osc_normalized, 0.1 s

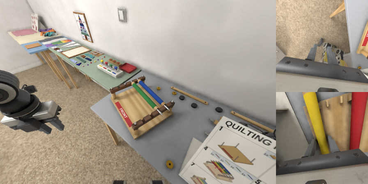R 232 -468 22, 0 0 -100, 77 -64 0, 39. L 280 310 175, 0 0 -100, 29 -96 0, 32. Base. Head 0 45. Camera 121 0 525, 71 0 -71, 0 -100 0

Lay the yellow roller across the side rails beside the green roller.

[0.000, 0.000, 0.000, 0.000, 0.000, 0.000, 0.99, 0.000, 0.000, 0.000, 0.000, 0.000, 0.000, 0.41, 0.000, 0.000, 0.000, 0.000, 0.000]
